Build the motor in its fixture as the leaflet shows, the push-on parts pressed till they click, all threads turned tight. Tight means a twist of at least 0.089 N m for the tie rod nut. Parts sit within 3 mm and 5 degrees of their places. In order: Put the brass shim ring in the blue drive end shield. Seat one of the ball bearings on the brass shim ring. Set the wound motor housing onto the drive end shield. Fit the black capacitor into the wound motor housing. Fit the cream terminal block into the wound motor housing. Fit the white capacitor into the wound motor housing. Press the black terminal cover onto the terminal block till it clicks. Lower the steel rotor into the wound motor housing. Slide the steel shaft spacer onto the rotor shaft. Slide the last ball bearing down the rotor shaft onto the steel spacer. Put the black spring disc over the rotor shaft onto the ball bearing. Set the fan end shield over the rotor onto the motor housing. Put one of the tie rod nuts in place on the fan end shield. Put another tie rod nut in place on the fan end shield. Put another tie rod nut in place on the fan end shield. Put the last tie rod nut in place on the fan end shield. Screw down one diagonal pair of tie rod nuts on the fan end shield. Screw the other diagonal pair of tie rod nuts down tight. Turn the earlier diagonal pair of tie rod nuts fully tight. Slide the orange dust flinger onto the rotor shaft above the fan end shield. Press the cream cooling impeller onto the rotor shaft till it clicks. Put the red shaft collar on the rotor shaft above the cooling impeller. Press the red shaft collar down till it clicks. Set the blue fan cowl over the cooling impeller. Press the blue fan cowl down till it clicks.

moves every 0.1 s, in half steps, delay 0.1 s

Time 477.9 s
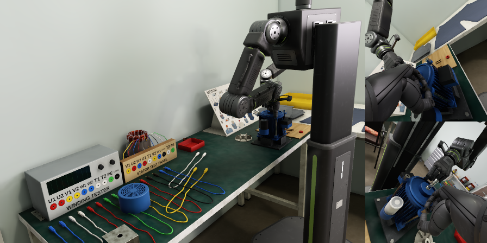C517 R608616649497600491466491407006t514524591i516548592m505537562r492533555l482532550e673537689 L609616616503599510457510410005t515474590i515450591m506463562r492467555l482468550e545576538

R504500502498610504500t502513495i502489494l501500498e573490487 L497496501499610497500t501489495m500500497
R502496496498598504500t501510495m500500497r500500497l501500498e586528464 L499496502499598497500t501489495i502510495m500500497r500500498l500500498
R503496495496598503500t500509496i502488493m500500497l501500498 L499496502498598499500r500500498
R504498495498604504500r500500498 L499496502498602499500i502511494m500500497r500500498l500500498
R504498500501614503500t502511495m500500497r500500498l500500498 L499496502498612499500t500489495r500500498l500500498
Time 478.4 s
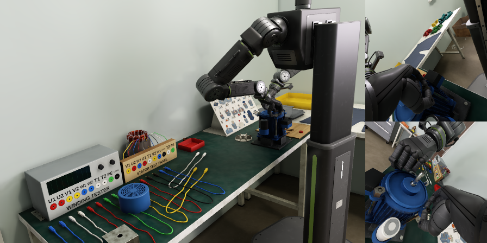C517 R607616649492600495410491458004t514526590i515549592m505537557r492533552l483533547e692539684 L609616616509600504406510468003t516473590i516451591m506463557r492467552l482467546e524562565

R505498503504626502500t503512495i503488493r500500498l500500498 L502498501498624499500
R506496505504620502500 L502496501498616499500m500500498r500500498l500499498
R505496507503586504500t502511495m500500498r500500498l500500498 L502496501499580497500
hold
Lm500499498r500499499l500499499
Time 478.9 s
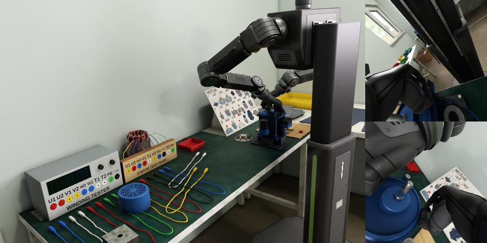C517 R608616649491600502405490531003t516528590i515549593m505537554r492533549l482533544e705560662 L610616615509599496409510539002t515472590i515450592m506463554r492467549l482466544e525552593

Rm500501499r500501499l500501499
L502496501499502502500
R505498503
Lr500499499
Rt499509496i502488493r499501499l500501500 Lt500491496i502510494
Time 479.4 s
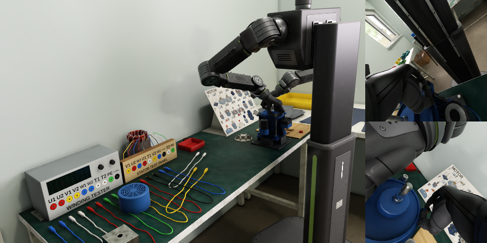C517 R608616649490599503407490534003t516528590i515549593m505538553r492534548l482534543e706561660 L610616615509599495410510543003t515472590i515450592m506462552r492466548l482465543e526551594

Rt500504498i501495497r500501500 Lt500496498i501505497
Rt500499500i499500500r500499500l500499500 L502498501t500501500i500499500r500501501
Rt501498500i496502500r500499500l500499500 L502498501500498500500
R504500502500494500500t500497500i498502500 L500498500500494500500t500502500i500498500
R501500498500460500500t500497500i499502499 L500500500500460500500t500503500i500498500
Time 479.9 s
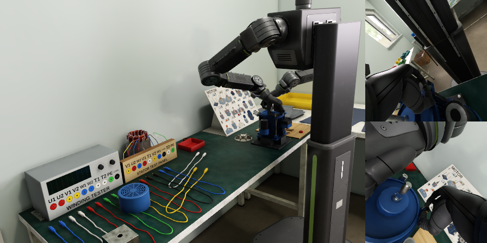C517 R608616649490599503407490534005t516527590i515552593m505538553r492534548l482534543e706561660 L610616616509599495410510542005t515473591i515449592m506462552r492466548l482465543e526551595

R500502496501416498500t500496500i499503499 L498500499502418501500t500504500i500497500
R497500496500388500500t500498500e461406608 L497500496503390499500t500502500
R496496498499384502500i499502499 L498498495501384498500i500498500m500501502r500500501l500500501e478544367
R497494501498390504500i500502500m500499502r500500501l501500501 L498496495502388496500t499500500i499499499m500501505r500501502l500501503
R499494506499400502500t499500500i500501499m500500505r500501504l501499504e391388600 L498496495501396498500r500499504l500501502
